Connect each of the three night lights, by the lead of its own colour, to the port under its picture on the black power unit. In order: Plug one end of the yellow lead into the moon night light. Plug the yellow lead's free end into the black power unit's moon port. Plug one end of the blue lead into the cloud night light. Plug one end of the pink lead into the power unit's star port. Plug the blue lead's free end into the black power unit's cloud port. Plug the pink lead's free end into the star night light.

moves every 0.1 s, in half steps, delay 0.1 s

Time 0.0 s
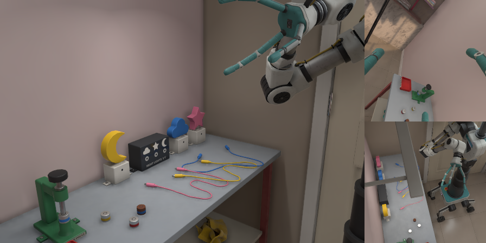C516 R529506414415529456449476583175t500404700i583548700m417548700e580547510

R500498496
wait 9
B500504500
B501515500
R499500494 B502530501
B503545501
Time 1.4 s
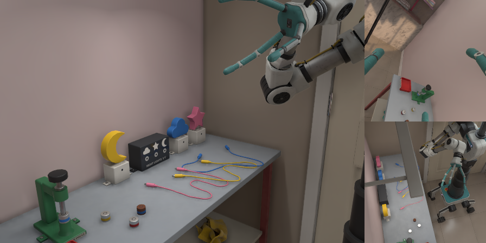C516 R527505412415528456449476583175t500404700i583548700m417548700e577547504

B504555501
B504561501
B504561501
B504558501
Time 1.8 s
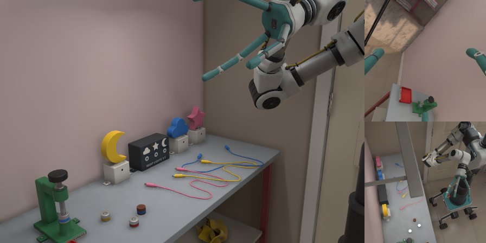C516 R510506388415529456449475582175t500404700i583548700m417548700e561546483

B503550501
B502539501
B502526501
B501511501
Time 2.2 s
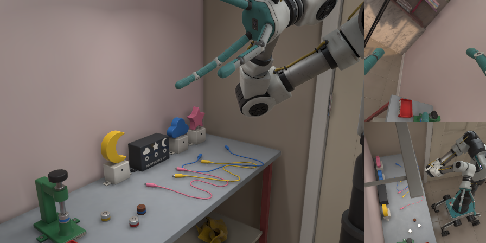C516 R499507373415530456449475582175t500404700i583548700m417548700e551547471

hold
hold
hold
hold
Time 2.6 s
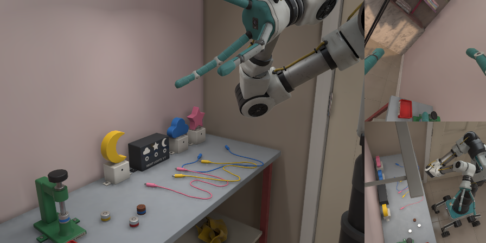C516 R501506376415529456449476582175t500404700i583548700m417548700e552547472

hold
hold
hold
hold
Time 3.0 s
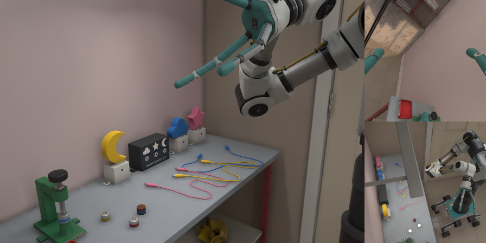C516 R500506374415529456449476582175t500404700i583548700m417548700e551547470

hold
hold
B500500500
R503500492497498499500
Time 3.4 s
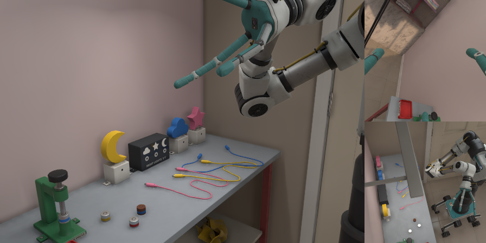C516 R500506375415529456449476582175t500404700i583548700m417548700e551547470

R505502484493496495500
R511506474486492489500e510512502
R520508465478486484500e514518502
R527508457469482480500e521524505
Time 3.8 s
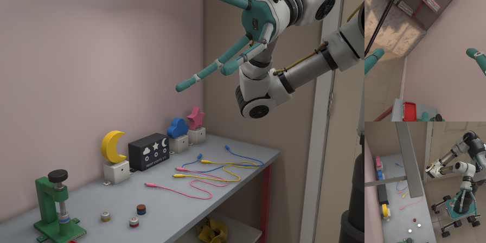C516 R502507371418530451445484582175t500404700i583548700m417548700e552548470

R535506450461478473500e526532502
R543502444451476466500e531538500
R552496440442472458500e538544499
R559484440433470449500e544552498
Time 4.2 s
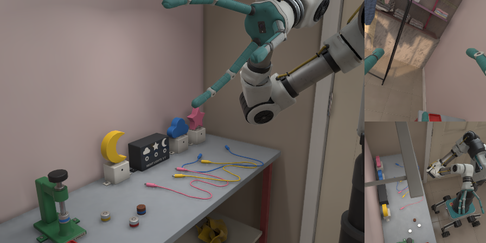C516 R509508362431528433434515574175t500404700i583548700m417548700e556554469

R567470446425466442500e552552496
R568452456416466433500e558556495
R564432472407466424500e563560492
R553410493398466415500e569562489
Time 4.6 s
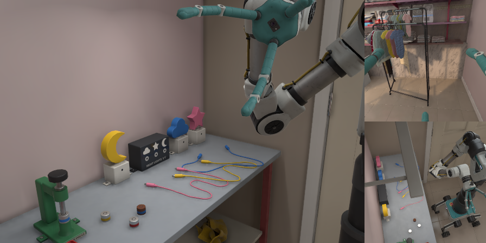C516 R522500353454513412438566543175t500404700i583548700m417548700e565563467

R535394520391464405500e576562486
R509384554383464398500e582562485
R479382590376464390500e589562481
R442394628370464382500e595560479
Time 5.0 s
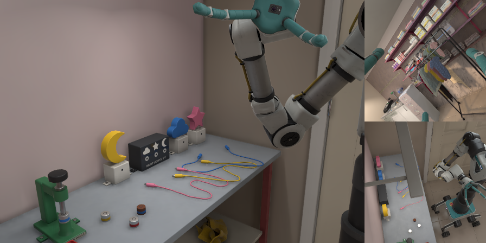C516 R526480359469475408486597478175t500404700i583548700m417548700e577572465

R403418666364466379500e598558472
R367460701357466375500e603556469
R339518729352470374500e607552463
R319584748345472373500e611548459
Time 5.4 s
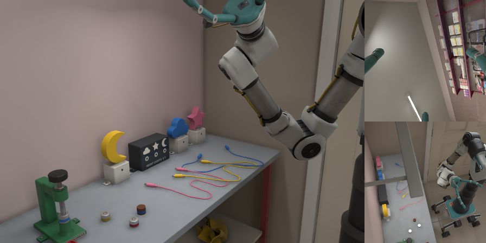C516 R507467392453438437551540423175t500404700i583548700m417548700e592580462

R315654757339480374500
R330712756338488381500
R363750746341500391500
R407758730348512405500e575518462
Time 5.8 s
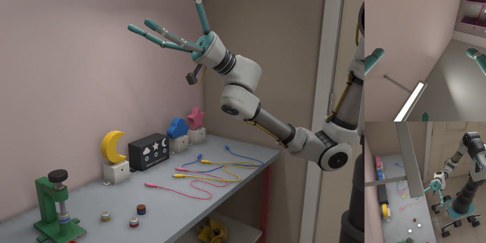C516 R475497438415450485549434443175t500404700i583548700m417548700e609586456

R449748708357524418500e555512467
R488724686369532432500e538508474
R517698664380538442500e523506475
R541668645392542452500e511504478
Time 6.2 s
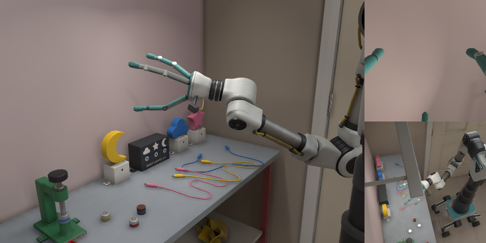C516 R469539474403494522508401509175t500404700i583548700m417548700e617588452

R558642626403544460500e502502481
R570622606412546464500e496502484
R576606587421546469500e493502486
R579594567429544471500e491500487
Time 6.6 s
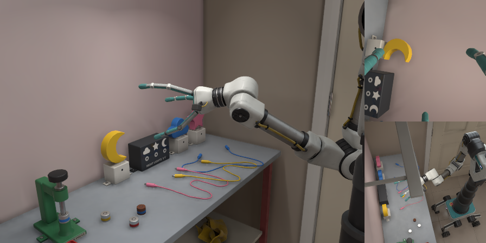C516 R480564495413530538497418558175t500404700i583548700m417548700e618588449

R580586551435540475500e492500488
R577576537441538476500e493500490
R574568525447534480500e494500492
R566556515454530481500e492500493
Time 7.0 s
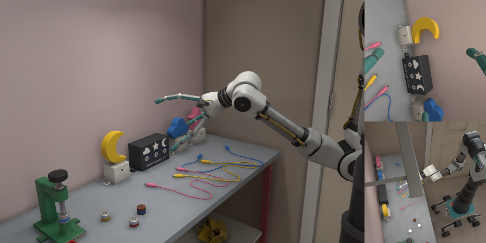C516 R493579503427555541504444583175t500404700i583548700m417548700e618589447

R560548507462526483500e495500494
R551538503470522486500e495500496
R542528499476518488500e496500497
R532520497482514491500e497500499
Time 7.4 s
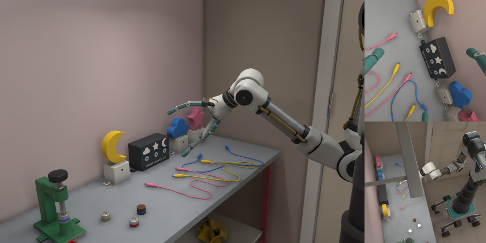C516 R503587504437568538512460591175t500404700i583548700m417548700e617589446

R521512498488510495500
R513506498494504496500
hold
R501498497
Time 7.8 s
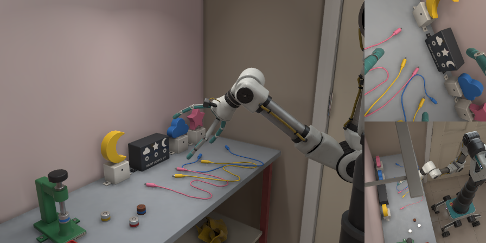C516 R506590504440572536514465593175t500404700i583548700m417548700e617589446

hold
hold
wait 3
R502496495
hold
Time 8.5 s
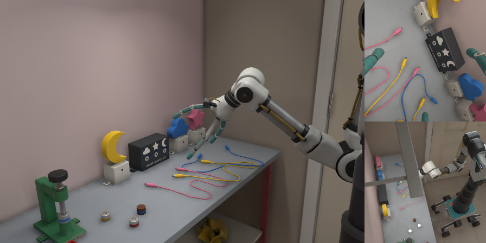C516 R506589504441572536514465593175t500404700i583548700m417548700e617589446

hold
R500496496
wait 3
R501502497t500504500i496498500m504498500
R499508498499498498500t500510500i491495500m509495500
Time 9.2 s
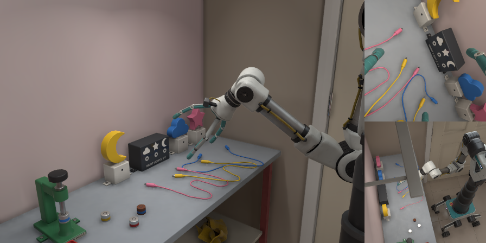C516 R506589503441572536514465593175t500404700i583548700m417548700e617589446

R498518496498494496500t500512500i490494500m510494500
R496524497498490496500t500511500i491494500m509494500
R496532497499486494500t500511500i490495500m509494500
R496536497498484492500t500511500i490495500m510495500
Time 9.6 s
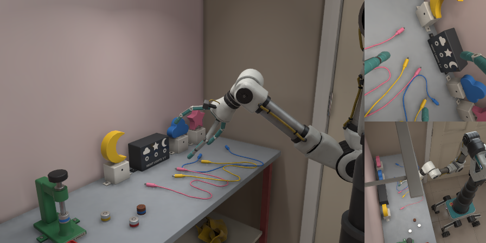C516 R506593503441573533510466593148t500420700i570540700m430540700e618589447

R494540496497482490500t500511500i490495500m510495500
R492542497497480490500t500511500i491494500m510495500
R493546499497478490500t500511500i491494500m510494500
R495544498497476490500t500511500i490494500m510494500
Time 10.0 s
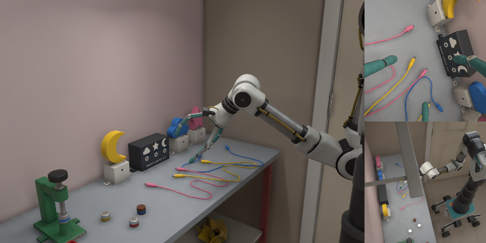C516 R504600503442577526498467594118t500435700i557533700m443533700e619588451

R495546498496476488500t500511500i490495500m510494500
R494544496496476488500t500511500i490494500m510494500
R492546497495476489500t500512500i490494500m510494500e504492543
R492546497495478489500t500512493i490494495m510494493e503492541
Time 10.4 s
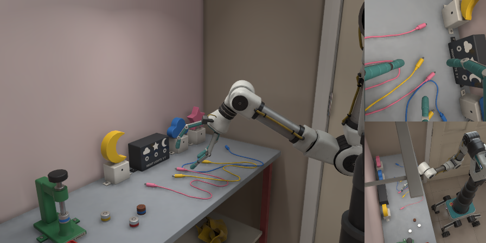C516 R504608502444581517484469594088t500450700i544525700m457525700e620587457

R494546496495480491500t500512482i490494485m510494483
R494544496497480490500t500512471i490494474m510494473
R494538496498484492500t500511477i490495475m509495477
R495534498499486494500t500511488i491495485m509495487
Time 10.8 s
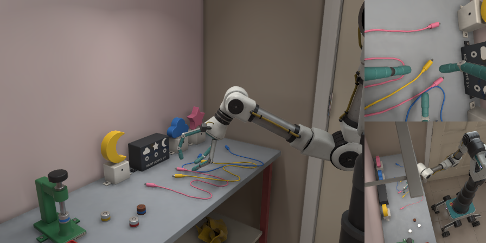C516 R502616501447584508471473592051t500469674i528516677m473516676e620586462

R496528497t500510497i492495494m508495495
R498520496t500504498i496497497m505497497
R498512496t500511494i487493493m513493493
Rt500501500i499499500m501499500
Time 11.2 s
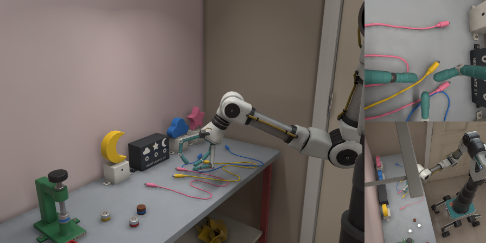C516 R502621501449586505466474590029t500479666i518510666m482510666e620586463

Rt500506498i493496498m507496498
Rt500496504i504502504m495503504
hold
hold
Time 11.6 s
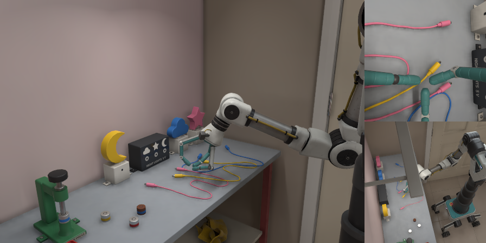C516 R502622501449586505466474590021t500482666i514508666m486508666e620586463

R501496497t500499500e508496520
Ri501501500e522486552
Re535474581
Re539464597
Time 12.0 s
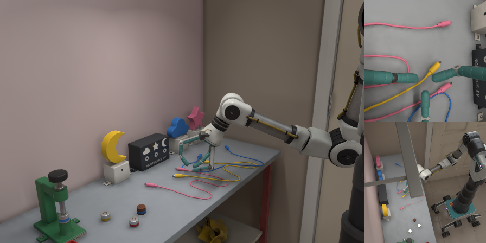C516 R502622501449586505466474590027t500480667i517510668m483510668e622584469

R501498497e536458601
Re533452600
Re528448598
Re523444594
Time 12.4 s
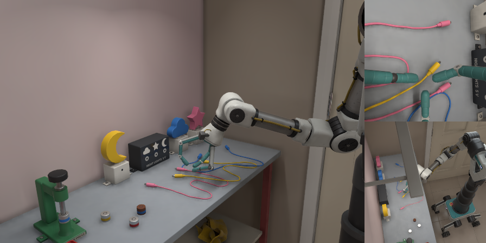C516 R502622501449586506466474590027t500480667i517510668m483510668e628577485

Re517454572
hold
hold
hold
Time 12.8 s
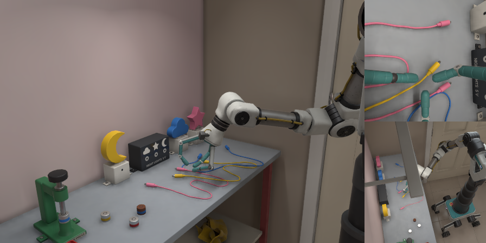C516 R502622501449586506466474590027t500480667i517510668m483510668e629572494

hold
R491502500500500496500t500503500i497498500m503498500
R481506503500498491500t500502499i497498499m503498499
R468518507498498483500t500501500i499499500m502499500
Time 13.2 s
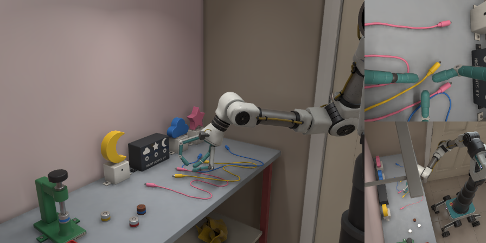C516 R501622501449586505466474590024t500482667i516509667m484509668e627572494

R461526511497498477500t500502499i498499499m502499499
R463536510497498477500t500504499i496498498m504498498
R470542507498500483500t500500501i499500500m501500500
R481542503499500489500t500499501m499501501
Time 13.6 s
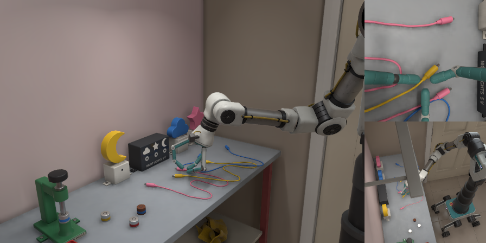C516 R496628503460592503462480590016t500485666i512507666m488507666e615571495

R491536500
Ri501500501
R501514497
Rt500502500i501500504m502499500
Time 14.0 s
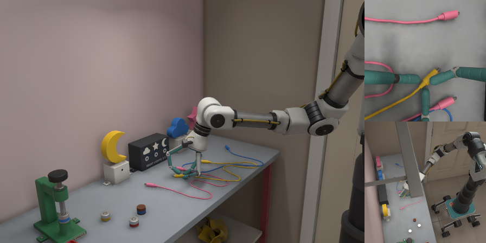C516 R494632504462593503462481590019t500484667i513507663m486508667e612571494

Rt500505500i499499504m504498500
R503512496
Rt500505500m504497500
Rt500505500i499500504m504497500
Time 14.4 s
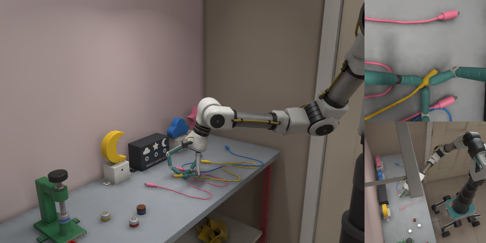C516 R494632504462593503462481590013t500488667i512507663m490507667e612571494

Rt500499500
Rm499500500
Ri499499504m499500500
hold
